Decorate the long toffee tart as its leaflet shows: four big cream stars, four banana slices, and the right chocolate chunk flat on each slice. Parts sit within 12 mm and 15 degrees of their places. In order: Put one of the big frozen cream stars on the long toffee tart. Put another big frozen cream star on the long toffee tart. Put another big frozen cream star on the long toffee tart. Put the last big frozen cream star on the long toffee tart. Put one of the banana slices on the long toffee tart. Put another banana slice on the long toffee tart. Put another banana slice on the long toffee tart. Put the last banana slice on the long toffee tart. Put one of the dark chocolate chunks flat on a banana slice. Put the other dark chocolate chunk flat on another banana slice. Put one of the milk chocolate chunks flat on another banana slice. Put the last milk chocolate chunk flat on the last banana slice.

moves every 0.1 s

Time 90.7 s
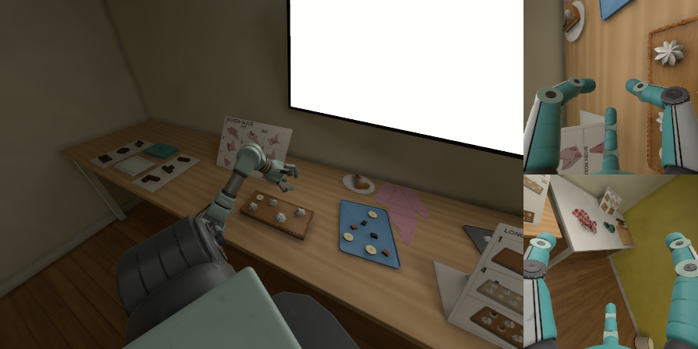C538 R616509162595529509521460411142t500418647i571541647m429541647e574482223 L534618392569568524496537407046t500531646i527484647m473484647e459622335 E556537

L567510491500517499500e552499509
L566514491501515499500e555501504
L566515490501513499500e556502499
L566515490501511498500e557501496
L566513489501508498500e557499493
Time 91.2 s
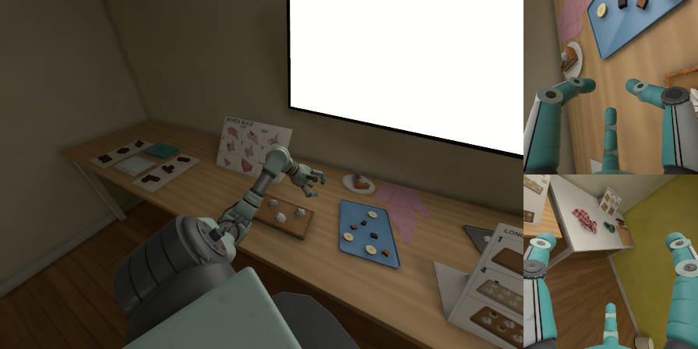C538 R616509161595529509521460411142t500418647i571541647m429541647e573482223 L562624388574567509477537410046t500531646i527484647m473484647e481621336 E556537

L566512488501505498500e556498491
L567509486e555496488
L567508485500500498500e553495486
L566505484500499498500e551493485
L564504484501497498500
